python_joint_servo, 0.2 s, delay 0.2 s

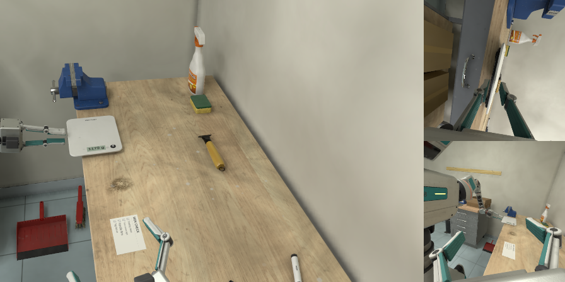R joints 46 24 -18 109 -90 96 -90, 449 -52 1149, -28 96 -7, 89 29 34, 144. L joints 41 115 -108 115 -76 -69 108, 355 665 901, 98 3 -18, 18 1 98, 28. Torso joints 254. Camera 417 -552 1753, 30 75 -58, 95 -31 9
right.servo_j([0.795, 0.417, -0.314, 1.901, -1.565, 1.669, -1.570])
right.gripper.move(0.144)
left.servo_j([0.724, 2.008, -1.886, 2.002, -1.332, -1.202, 1.881])
left.gripper.move(0.028)
torso.move(0.254)

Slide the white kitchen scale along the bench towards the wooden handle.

right.servo_j([0.796, 0.417, -0.314, 1.901, -1.566, 1.669, -1.569])
left.servo_j([0.596, 2.119, -1.636, 2.081, -1.389, -0.863, 1.838])
